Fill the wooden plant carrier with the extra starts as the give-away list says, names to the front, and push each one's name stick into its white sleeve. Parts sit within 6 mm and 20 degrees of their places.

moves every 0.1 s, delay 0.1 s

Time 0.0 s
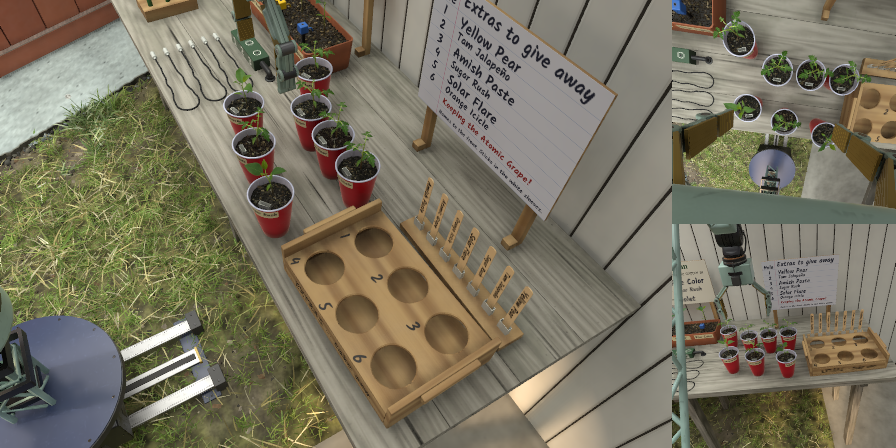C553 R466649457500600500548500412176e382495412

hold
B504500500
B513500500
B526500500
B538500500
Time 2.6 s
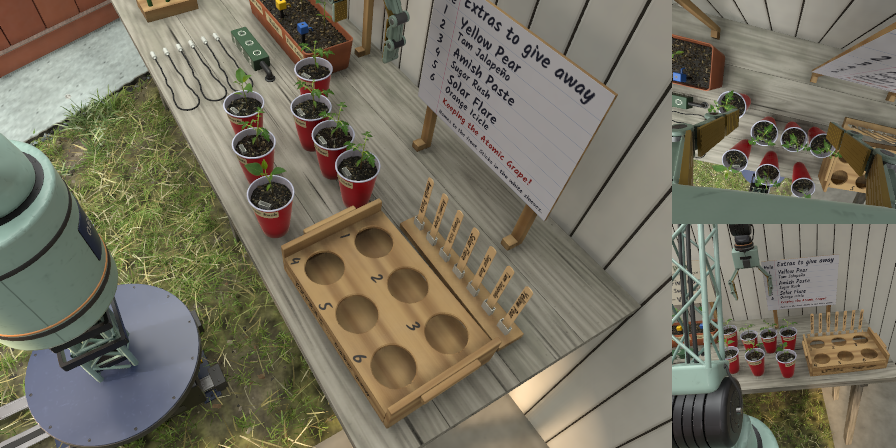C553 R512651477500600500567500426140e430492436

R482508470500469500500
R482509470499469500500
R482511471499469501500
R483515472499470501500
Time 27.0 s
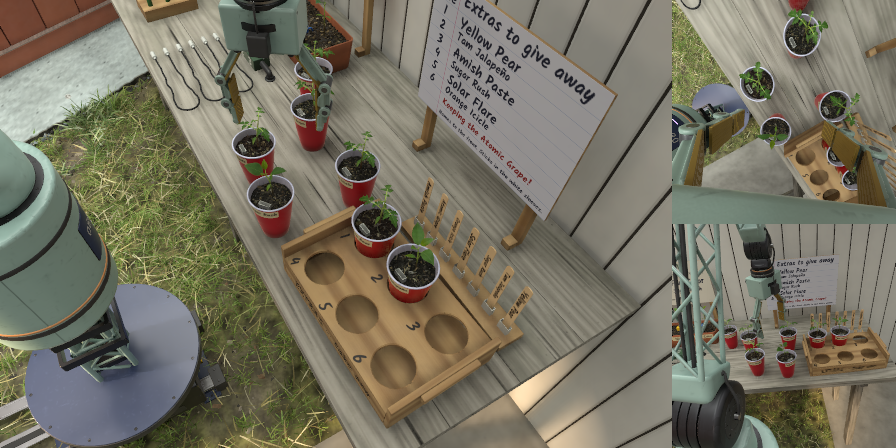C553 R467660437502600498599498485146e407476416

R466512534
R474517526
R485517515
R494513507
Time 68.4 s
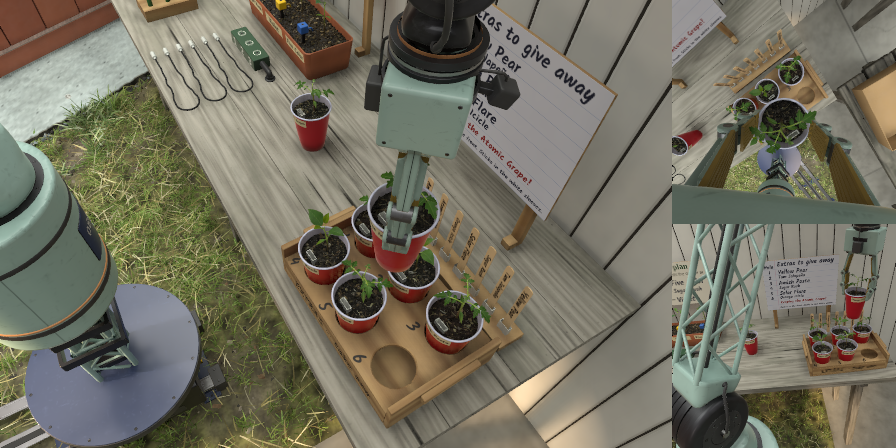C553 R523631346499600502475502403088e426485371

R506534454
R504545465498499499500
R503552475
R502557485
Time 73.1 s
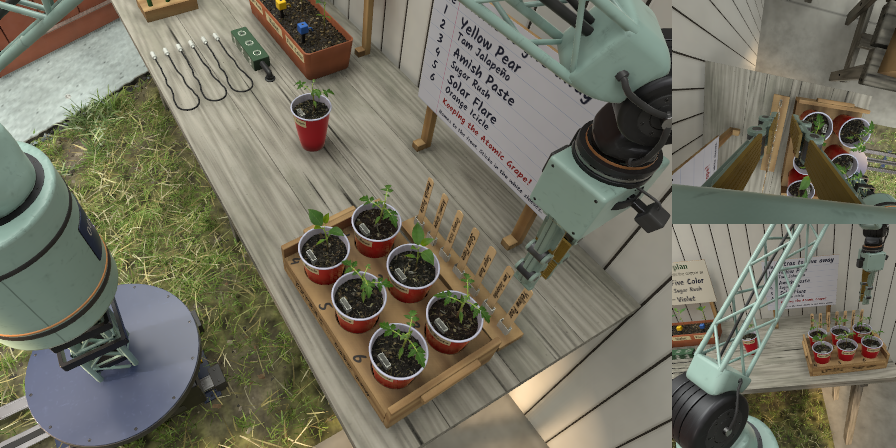C553 R578667350498600499414498450026e476530370

R503518500
hold
R500503499
R500501500
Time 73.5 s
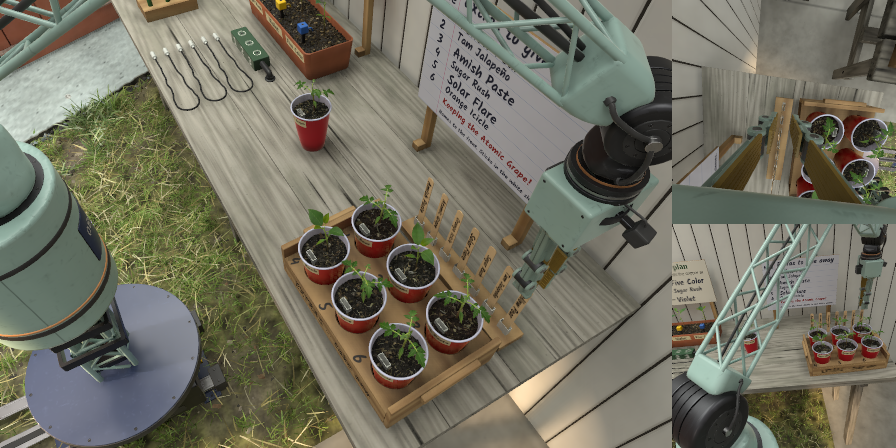C553 R579671350499600500413499451026e477532369

hold
R500501500
R500505500
R500510500
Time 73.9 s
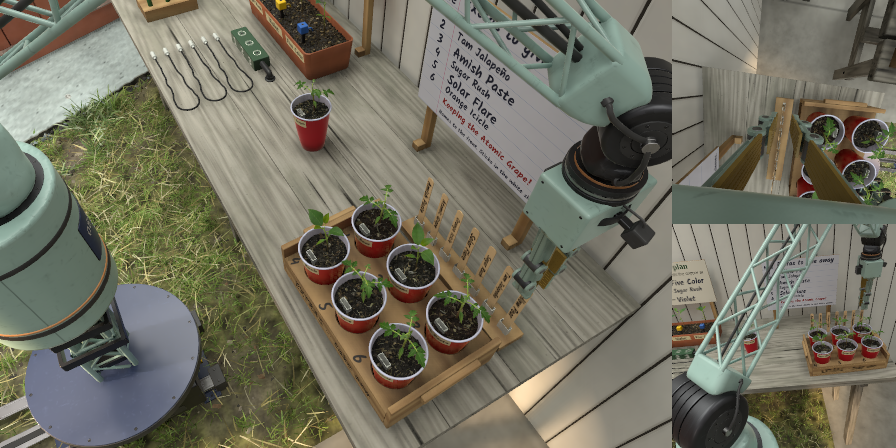C553 R579672350500600500413500451026e477532369

R500519500
R500523500
R500521500
R501514500
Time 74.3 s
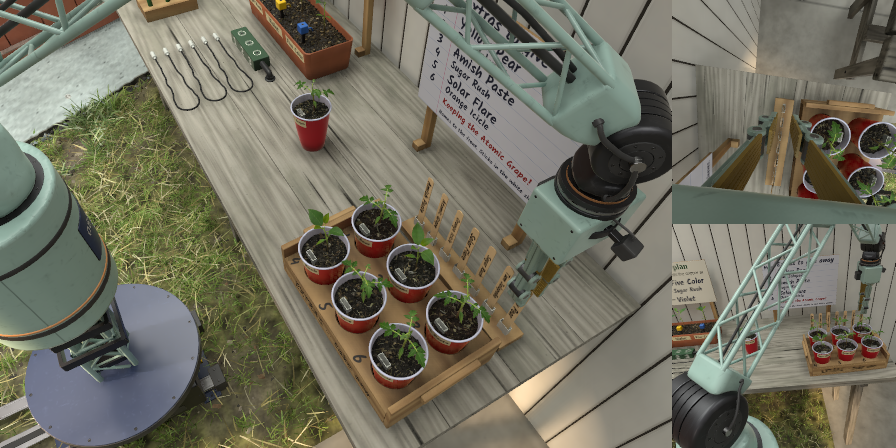C553 R579681350499600500413499451026e479536369

R500506500
R500503500
hold
R500500500500500500474
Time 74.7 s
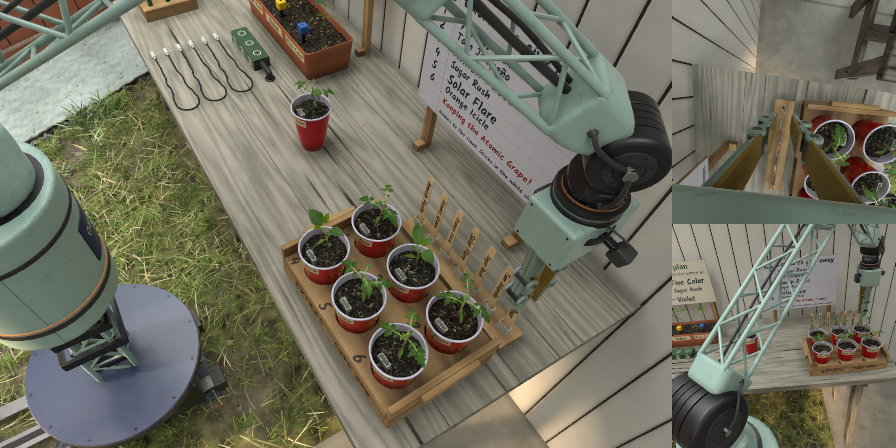C553 R579682350500600500413500451026e480536369

R500500500
hold
hold
hold
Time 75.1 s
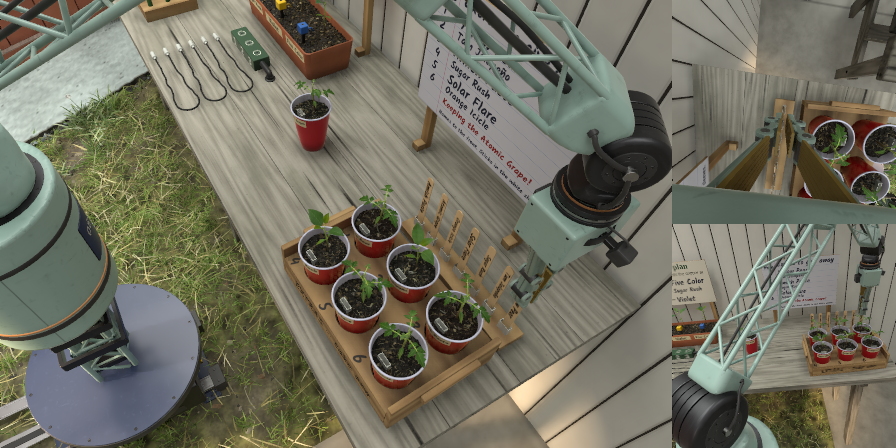C553 R579682350500600500413499451001e480536369

hold
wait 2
R500492500
R500483500
R500467500
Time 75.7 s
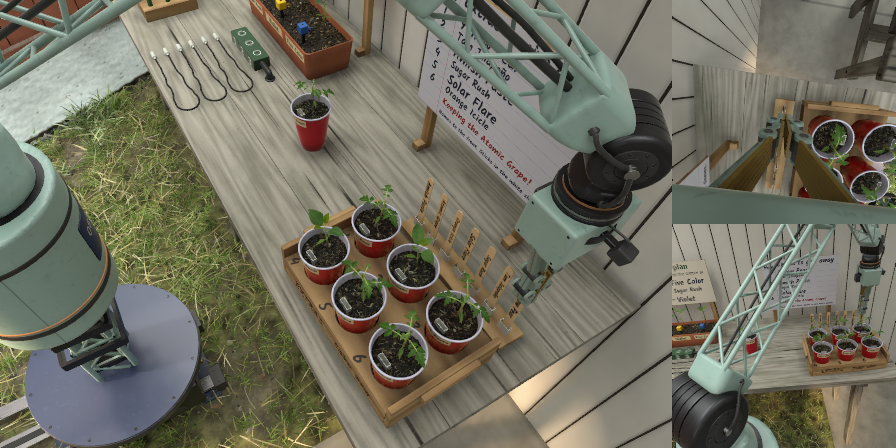C553 R579678350500600500413500451000e479535369

R500456500
R499445501
R497443502
R491443505
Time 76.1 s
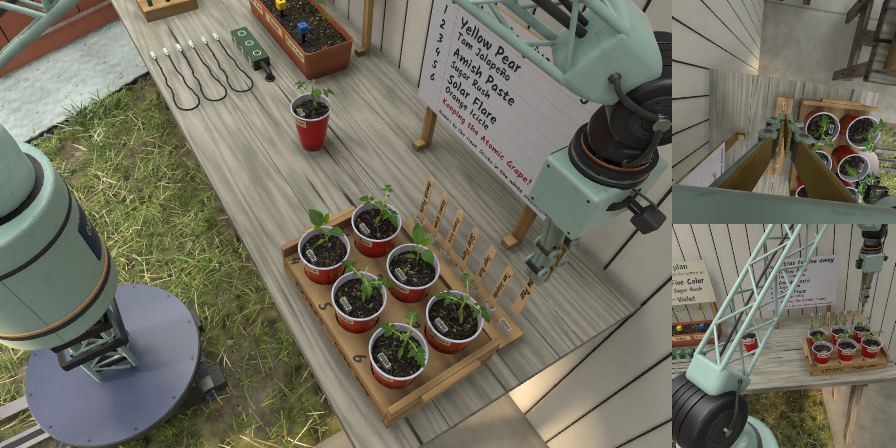C553 R578656351501600499413500451000e472525370

R484446510501499501500
R473453517
R464462522
R457472527
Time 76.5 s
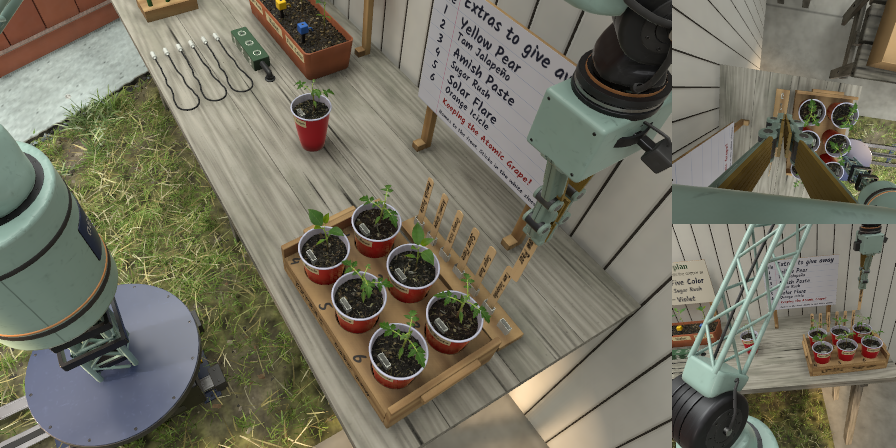C553 R568639356502600500413501451000e459510375

R452480529500499502500
R450486531
R450488531
R450489531501499503500
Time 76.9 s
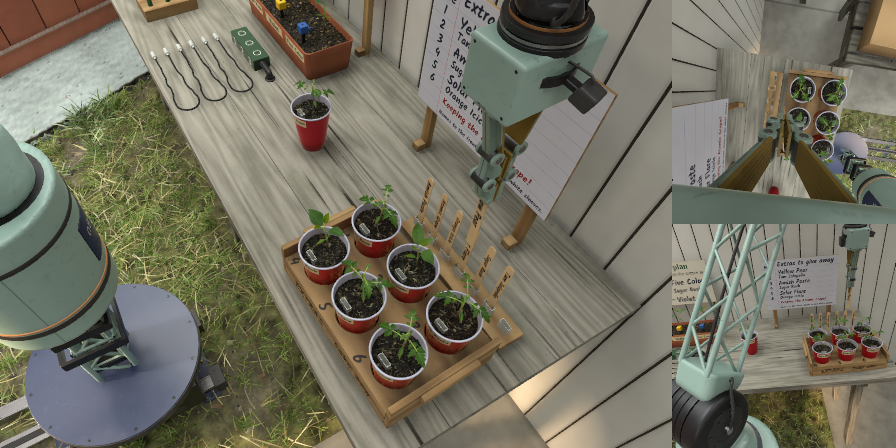C553 R549632369503600499413502450000e442494382

R450489531
R449489531501499503500
R450491531
R450500530
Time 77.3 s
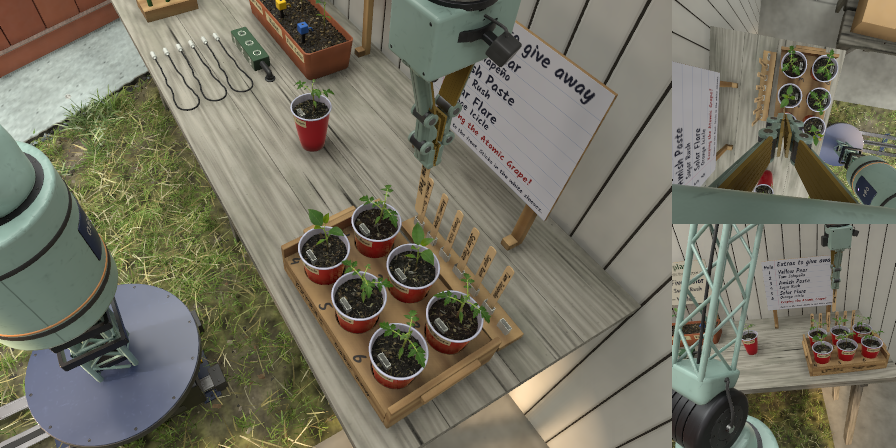C553 R526627383502600499414501449000e425483389

R454512528501499503500
R467532520
R483547511
R495552503
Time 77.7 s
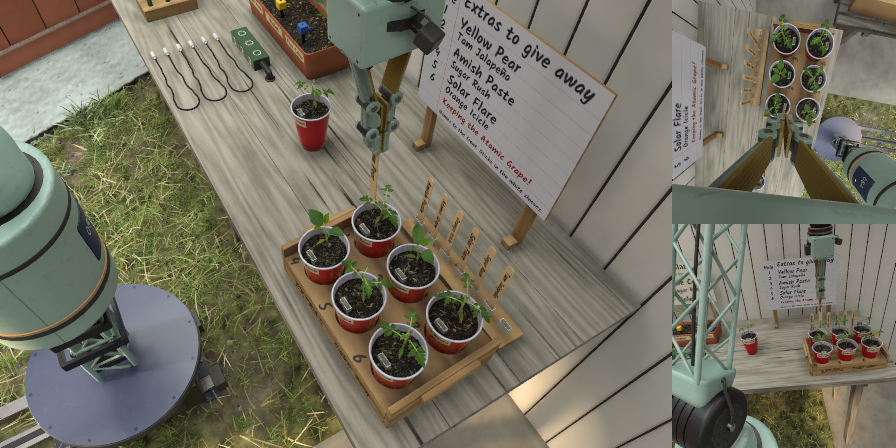C553 R514641390500600499415499448000e421481392

R499544500
R499529500
R500517500
R499506500
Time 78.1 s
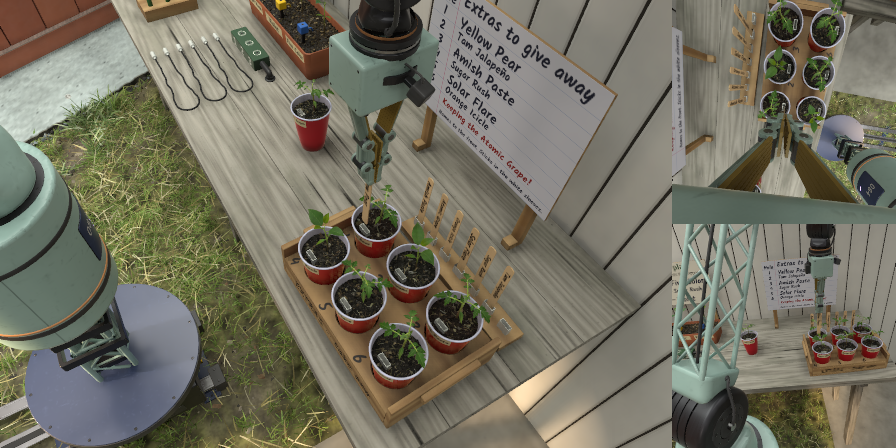C553 R514652390499600500415499448000e430486392

hold
hold
hold
R501505500
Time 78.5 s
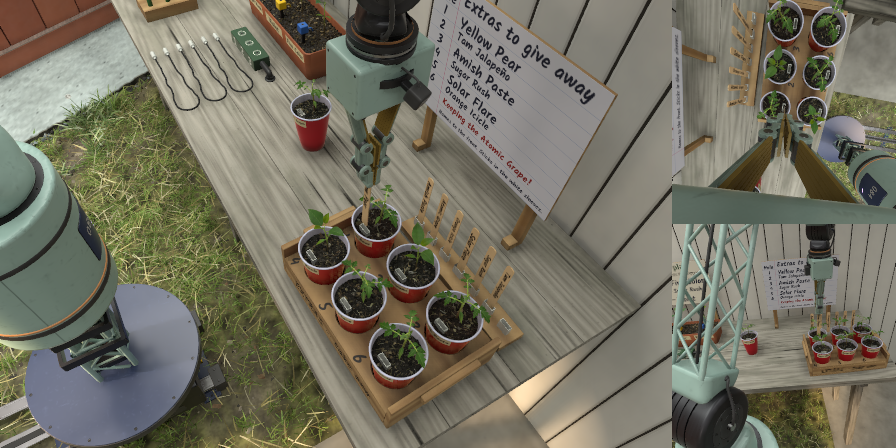C553 R514653390500600500415500448000e430485392

R501510501
R501517501
R500521500
R500523500
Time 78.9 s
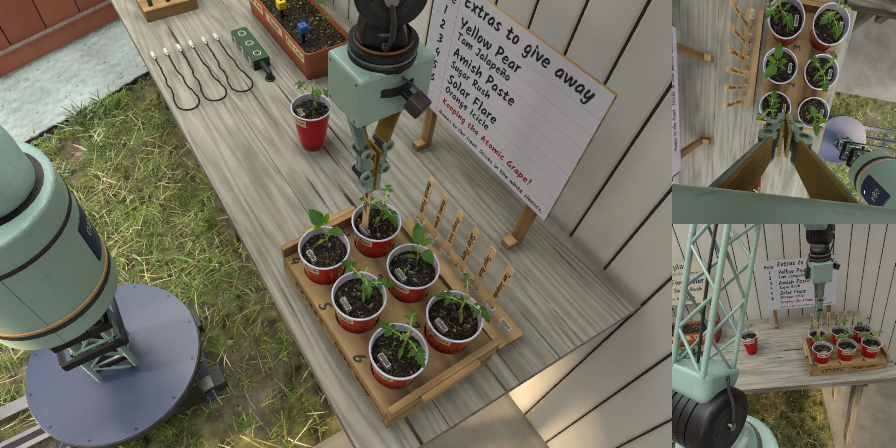C553 R514660390499600500415499448000e434488392

R500521500
R499515500
R500508500500499499520
hold
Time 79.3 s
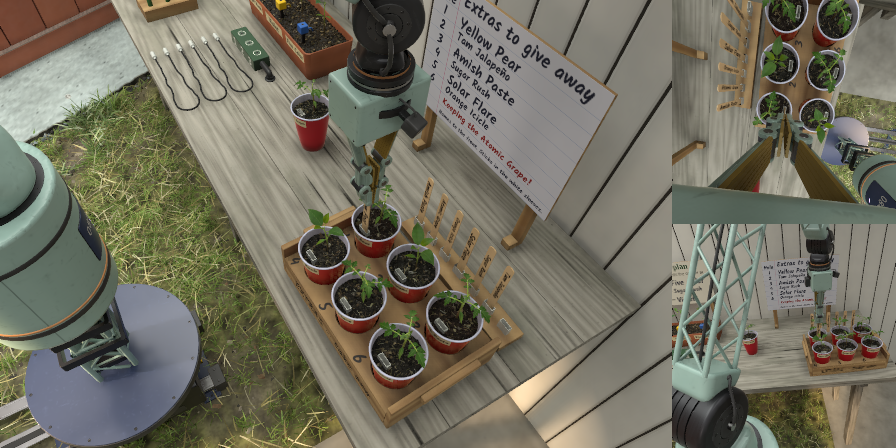C553 R514665390500600500415499448006e438491392

hold
hold
hold
hold
R500493499
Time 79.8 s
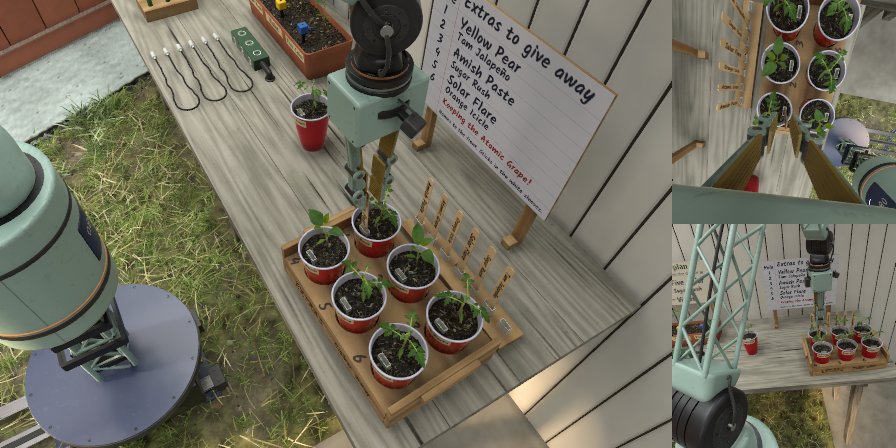C553 R514665390500600500415500447026e438491392

R501484499
R506469497
R512461494
R526465487500501501500
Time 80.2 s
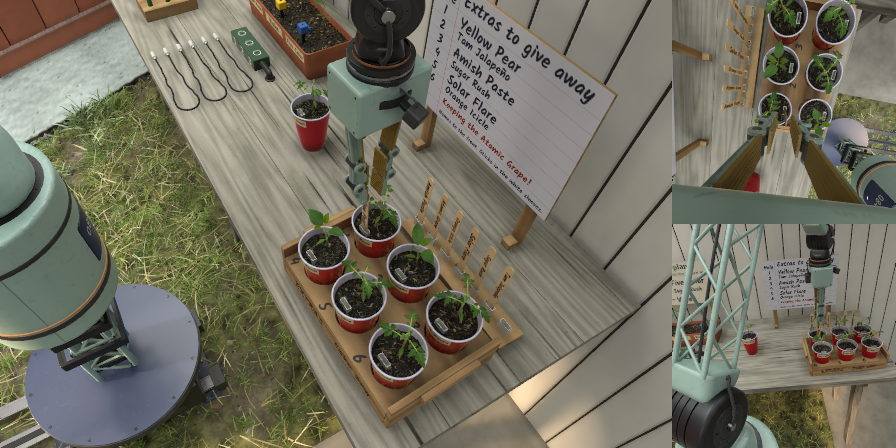C553 R517654389501600500415500447026e432487391

R539479480
R548500476500501501500
R549514476500501500500
R548523476
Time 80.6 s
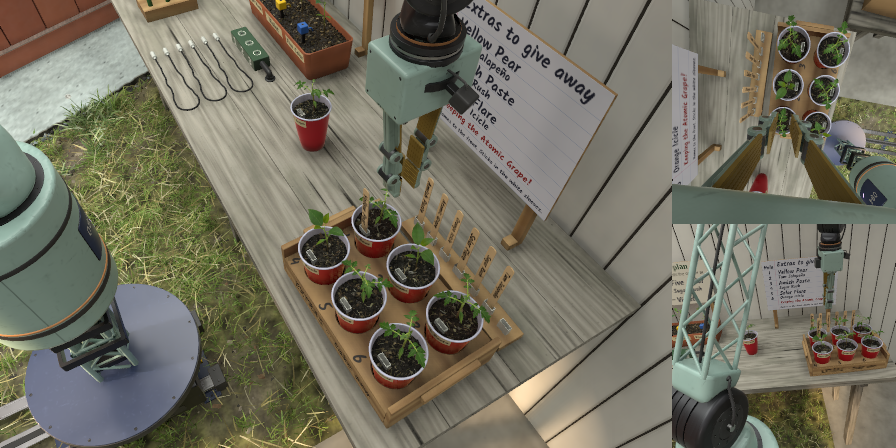C553 R534651380499600500414499449026e442494387

R548526476500501499500
R547526476499502498500
R547526476
R547526477
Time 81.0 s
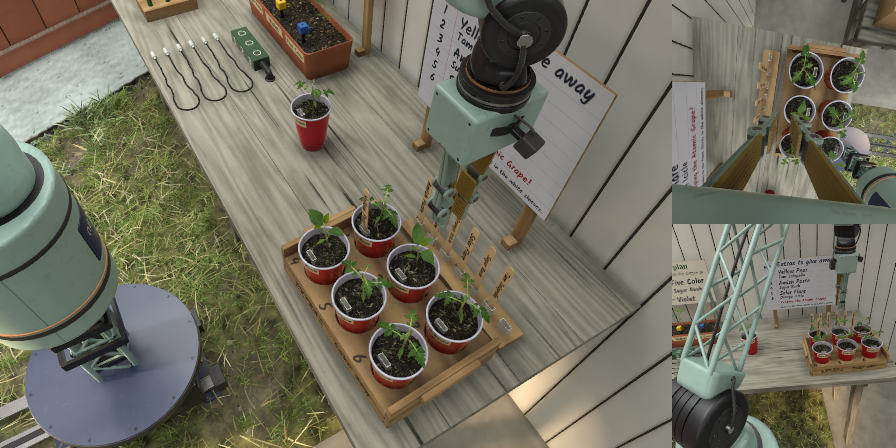C553 R551659371498600501413498450026e459509381

R546526476499501498500
R541523479
R534520483
R523513489
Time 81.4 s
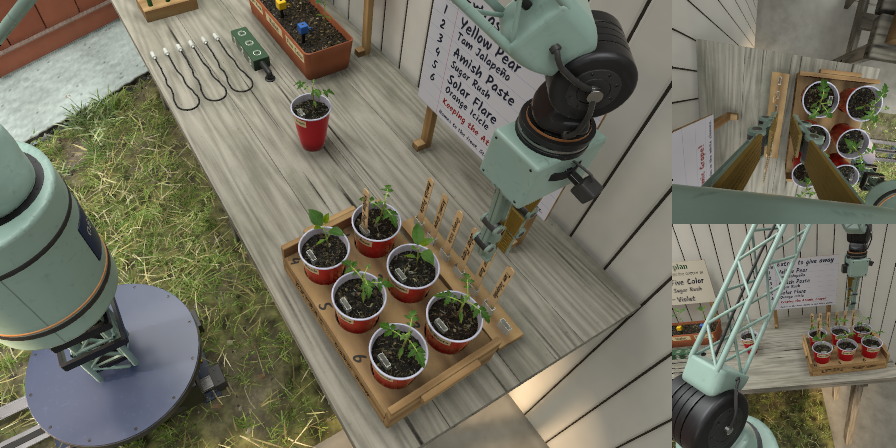C553 R570670362497600500413498451026e472524376

R514508494
R506504497
hold
R500501500500500498500
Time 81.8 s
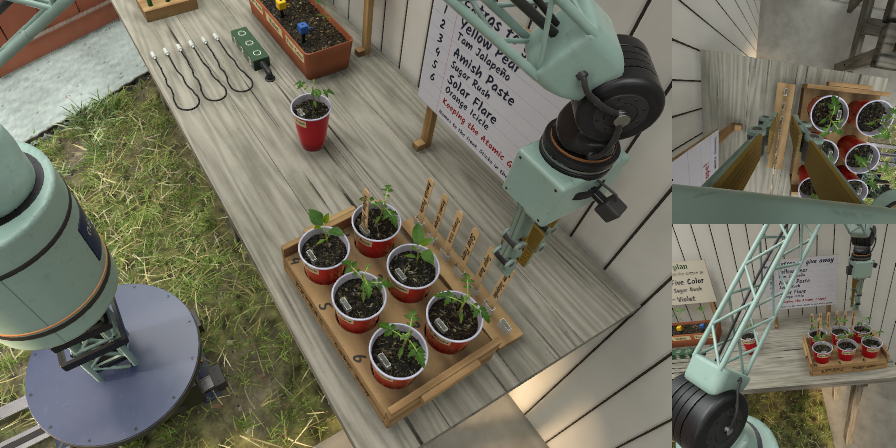C553 R573672360499600500413499451026e474527375

hold
hold
R500504500
R500510500
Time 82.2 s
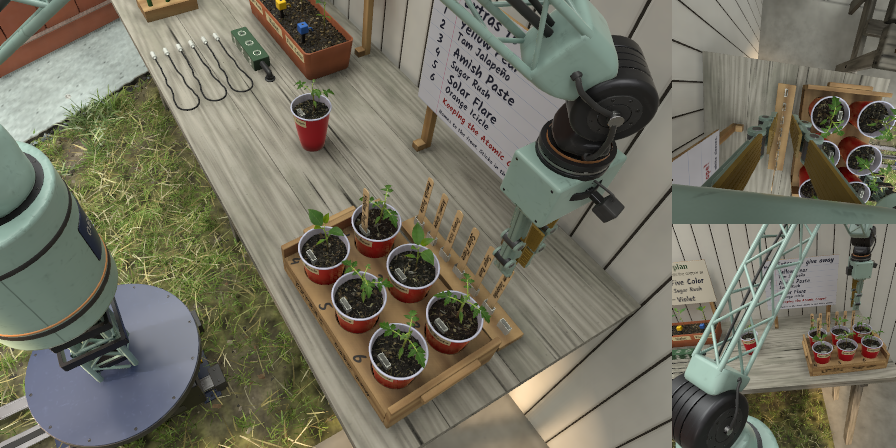C553 R573672360500600500413500451026e473526375

R500519500
R500524500
R500521500
R500514500
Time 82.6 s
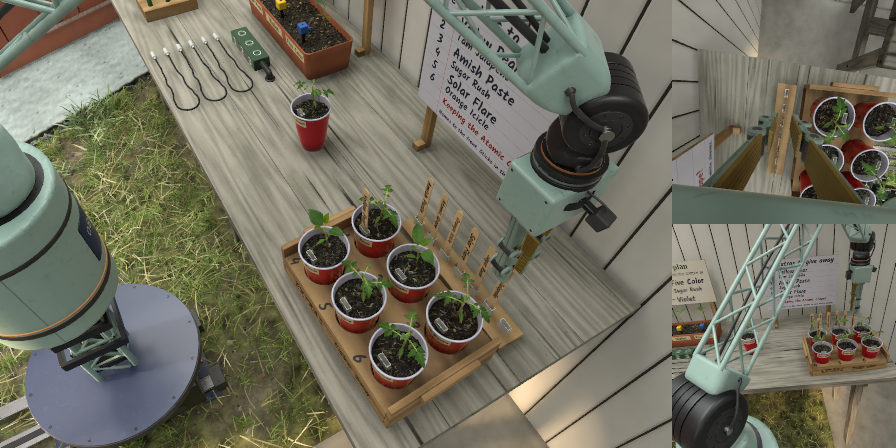C553 R573680360500600500413500451026e476530374

R500506500
hold
hold
R500499500500500500474
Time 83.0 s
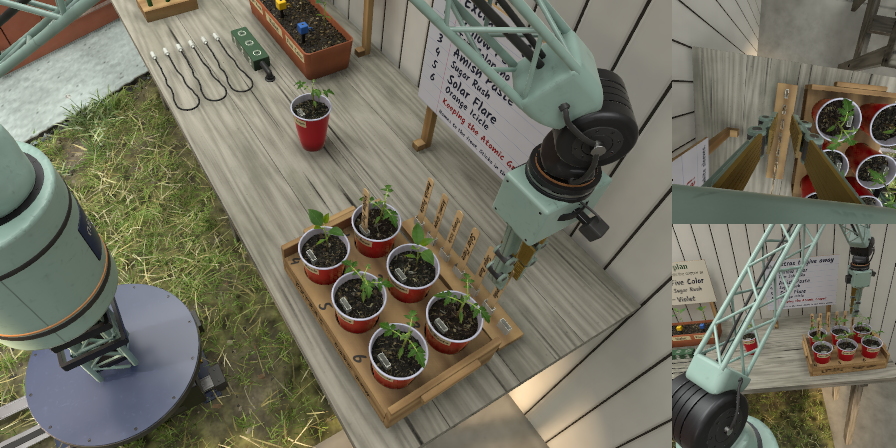C553 R573682360500600500413500451026e477531374

hold
hold
hold
hold
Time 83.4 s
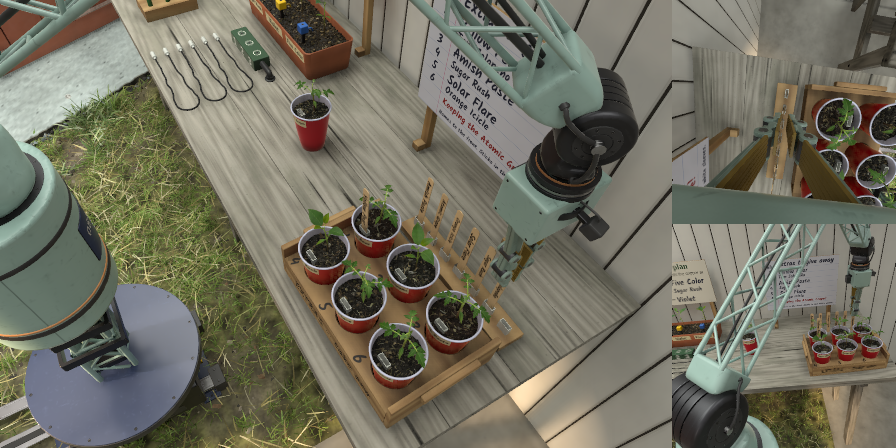C553 R573682360500600500413500451001e477531374

hold
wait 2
R500494500
R500485500
R500470500
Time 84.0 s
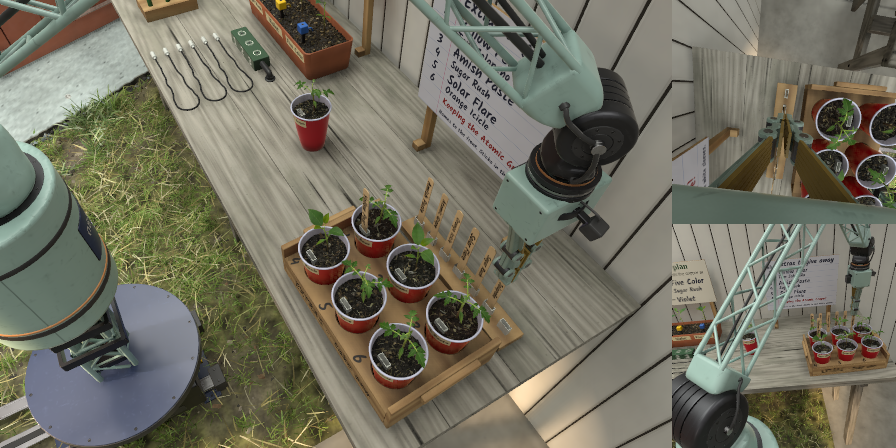C553 R573680360500600500413500451000e476529375

R499460500
R496451500
R493448501
R487446501
